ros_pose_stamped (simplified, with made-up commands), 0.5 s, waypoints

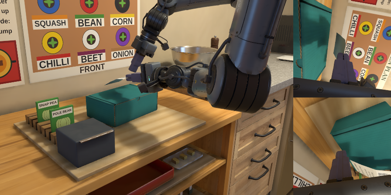R 633 -40 167, 31 31 -90, -93 27 -23, 0. L 543 69 167, 99 -2 -17, 17 -1 99, 0. Base. Camera -111 760 406, 61 -73 -31, -76 -65 1
right_pose: {position: {x: 0.6329, y: -0.0395, z: 0.1673}, orientation: {x: -0.602, y: 0.766, z: 0.024, w: 0.224}}
right_gripper: {position: 0.0000}
left_pose: {position: {x: 0.5433, y: 0.0686, z: 0.1665}, orientation: {x: 0.546, y: 0.535, z: 0.452, w: 0.460}}
left_gripper: {position: 0.0002}
base: {forward: 0.0000, left: 0.0000, turn_left: 0.000}

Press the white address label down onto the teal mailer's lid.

right_pose: {position: {x: 0.6327, y: -0.0388, z: 0.1668}, orientation: {x: -0.602, y: 0.766, z: 0.025, w: 0.224}}
left_pose: {position: {x: 0.5523, y: 0.0530, z: 0.1663}, orientation: {x: 0.547, y: 0.535, z: 0.451, w: 0.460}}
left_gripper: {position: 0.0004}
base: {forward: -0.0001, left: -0.0001, turn_left: 0.000}
